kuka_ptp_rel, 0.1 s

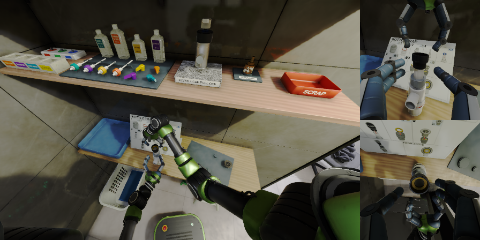R joints -31 27 90 29 -91 136, 543 115 252, 0 -3 -100, -14 -99 3, 65, tips 0 -43 145, 12 38 147, -12 39 147. L joints -8 -28 102 117 -39 -34, 474 119 204, 100 -4 7, -4 -100 0, 58, tips 0 37 145, 12 -38 147, -12 -38 147. Torso joints 808. Base. Camera 112 -7 934, 68 -7 -73, -11 -99 0

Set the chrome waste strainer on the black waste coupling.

R: PTP_REL {A1 1.79, A2 -1.95, A3 2.89, A4 0.52, A5 -1.22, A6 -0.39}
R: GRIP(73.4)
L: GRIP(65.5)
